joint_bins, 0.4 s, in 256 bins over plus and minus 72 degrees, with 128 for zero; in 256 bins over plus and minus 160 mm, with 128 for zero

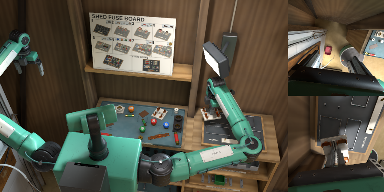R joints 94 70 -83 97 -88 100 -82, 563 -477 110, 1 0 -100, -95 -32 -1, 9. L joints 150 63 -122 89 115 -112 24, 499 477 342, 0 0 -100, 0 -100 0, 110. Torso joints 497. Base. Camera -673 -312 1387, 71 12 -69, 15 -99 -2

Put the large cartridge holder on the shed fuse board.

126 125 122 110 126 121 138 0 128 128 128 128 128 128 128 255 127 128 128 128
